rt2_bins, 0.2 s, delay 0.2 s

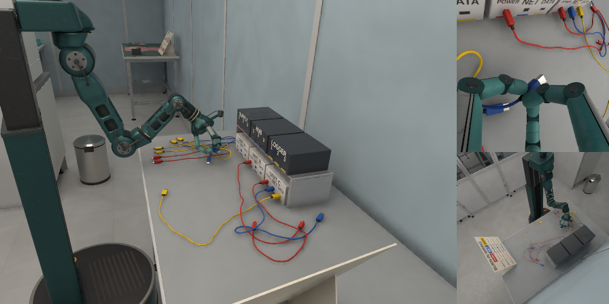R 502 -202 74, 18 -69 -70, -88 -43 20, 9, tips 0 -17 138, -5 -3 127, -14 8 138. Base. Camera -51 -1184 596, 48 77 -42, 86 -52 3

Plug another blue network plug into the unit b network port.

0 129 118 128 119 136 169 255 128 126 130 131 130 131 125 130 131 128 128 128
